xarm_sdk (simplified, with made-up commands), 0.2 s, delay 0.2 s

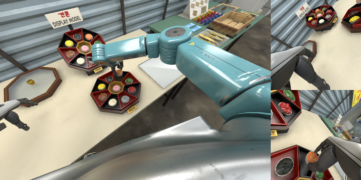R 566 -59 84, 0 0 -100, 68 -73 0, 26, tips 15 18 124, 15 73 125, 7 45 63. L 407 391 102, 0 0 -100, -100 5 0, 96, tips 15 12 123, 21 -105 124, 4 -105 125. Base. Head -19 57. Camera 124 -22 528, 51 -17 -84, -32 -95 0
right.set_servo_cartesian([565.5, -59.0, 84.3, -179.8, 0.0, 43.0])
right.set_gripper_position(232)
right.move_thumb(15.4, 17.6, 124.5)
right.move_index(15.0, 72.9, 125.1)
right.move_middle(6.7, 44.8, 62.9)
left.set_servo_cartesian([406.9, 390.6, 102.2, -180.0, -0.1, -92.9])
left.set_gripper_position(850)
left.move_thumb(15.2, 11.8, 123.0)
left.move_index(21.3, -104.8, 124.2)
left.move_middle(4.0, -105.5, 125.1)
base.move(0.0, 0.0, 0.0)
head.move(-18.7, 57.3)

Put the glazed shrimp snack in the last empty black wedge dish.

right.set_servo_cartesian([565.5, -58.6, 81.6, -179.8, -0.1, 43.0])
right.set_gripper_position(99)
right.move_thumb(16.1, 27.6, 123.3)
right.move_index(16.2, 63.4, 123.7)
right.move_middle(6.7, 44.8, 62.8)
left.set_servo_cartesian([406.9, 390.6, 102.3, -180.0, -0.1, -92.9])
left.move_thumb(15.2, 11.7, 123.0)
left.move_index(21.4, -105.1, 124.3)
left.move_middle(4.0, -105.9, 125.1)
head.move(-18.5, 57.3)
